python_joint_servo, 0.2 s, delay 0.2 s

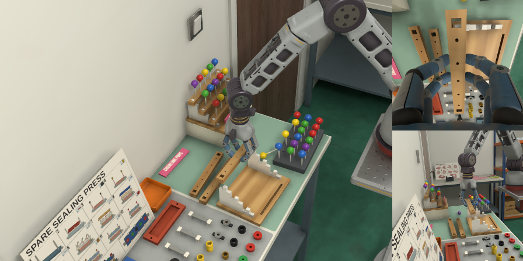R joints -33 33 107 -1 40 -144, 705 292 138, 0 -1 -100, -100 5 0, 20, tips 19 -18 146, 18 18 146, -18 18 146, -18 -18 146. Torso joints 463. Base. Camera 158 1352 1350, 41 -61 -68, -86 -51 -7
arm.servo_j([-0.580, 0.583, 1.872, -0.012, 0.691, -2.507])
arm.gripper.move(0.020)
arm.move_thumb(0.019, -0.018, 0.146)
arm.move_index(0.018, 0.018, 0.146)
arm.move_middle(-0.018, 0.018, 0.146)
arm.move_ring(-0.018, -0.018, 0.146)
torso.move(0.463)
base.move(0.000, 0.000, 0.000)

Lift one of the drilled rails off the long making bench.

arm.servo_j([-0.594, 0.574, 1.924, -0.001, 0.642, -2.500])
arm.gripper.move(0.006)
arm.move_thumb(0.019, -0.004, 0.140)
arm.move_index(0.018, -0.003, 0.137)
arm.move_middle(-0.018, -0.003, 0.137)
arm.move_ring(-0.018, 0.003, 0.137)
